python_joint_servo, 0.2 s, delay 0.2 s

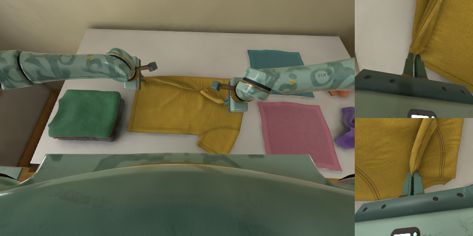R joints 90 50 -113 130 -156 86 -23, 401 -202 811, 27 -2 -96, 96 -4 27, 3. L joints 81 42 -99 112 62 -81 14, 518 162 811, 48 -3 -88, -88 3 -48, 5. Torso joints 282. Base. Head 0 69. Camera 145 0 1291, 36 0 -93, 0 -100 0
right.servo_j([1.575, 0.881, -1.965, 2.273, -2.727, 1.497, -0.395])
right.gripper.move(0.003)
left.servo_j([1.413, 0.726, -1.732, 1.956, 1.085, -1.412, 0.253])
left.gripper.move(0.005)
torso.move(0.282)
base.move(0.000, 0.000, 0.000)
head.move(0.002, 1.200)

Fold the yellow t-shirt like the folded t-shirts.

right.servo_j([1.591, 0.875, -1.924, 2.203, -2.494, 1.484, -0.517])
right.gripper.move(0.000)
left.servo_j([1.484, 0.674, -1.722, 1.829, 1.447, -1.453, 0.090])
left.gripper.move(0.000)
